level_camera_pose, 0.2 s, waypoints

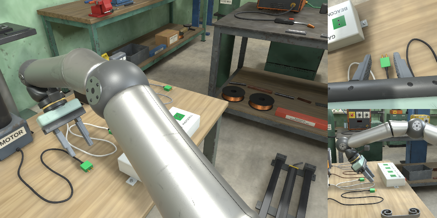R -234 454 489, 47 79 -39, -70 7 -71, 43. Base. Camera 535, -1 56 83, 100 2 0
R441614372547579461430507429043 B500500500

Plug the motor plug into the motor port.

R439619372549577459435501424043
